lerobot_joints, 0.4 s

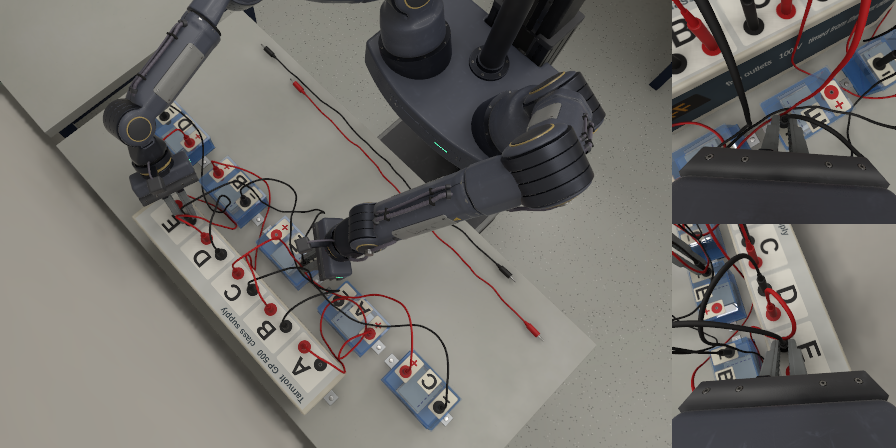R joints 18 64 35 45 -24 69 -72, 683 -171 130, 14 48 -86, 97 -26 1, 11. L joints -6 47 6 99 -44 14 11, 566 56 76, 41 -29 -86, -57 -82 0, 11. Torso joints 515. Base. Camera 690 268 1131, -20 -21 -96, -73 68 0
{"right_j1.pos": 17.6, "right_j2.pos": 64.3, "right_j3.pos": 35.3, "right_j4.pos": 45.0, "right_j5.pos": -23.5, "right_j6.pos": 68.9, "right_j7.pos": -72.1, "right_grip.pos": 10, "left_j1.pos": -6.2, "left_j2.pos": 46.8, "left_j3.pos": 6.1, "left_j4.pos": 99.1, "left_j5.pos": -43.9, "left_j6.pos": 14.2, "left_j7.pos": 11.0, "left_grip.pos": 10, "t1.pos": 515.4, "forward.pos": 0.0, "left.pos": 0.0, "turn_left.pos": 0.0}

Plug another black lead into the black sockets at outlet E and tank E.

{"right_j1.pos": 17.2, "right_j2.pos": 64.5, "right_j3.pos": 35.2, "right_j4.pos": 44.5, "right_j5.pos": -23.4, "right_j6.pos": 69.8, "right_j7.pos": -71.7, "right_grip.pos": 24, "left_j1.pos": -6.5, "left_j2.pos": 46.7, "left_j3.pos": 5.6, "left_j4.pos": 99.6, "left_j5.pos": -44.0, "left_j6.pos": 13.7, "left_j7.pos": 11.3, "left_grip.pos": 24, "t1.pos": 513.6, "forward.pos": 0.1, "left.pos": 0.1, "turn_left.pos": 0.0}
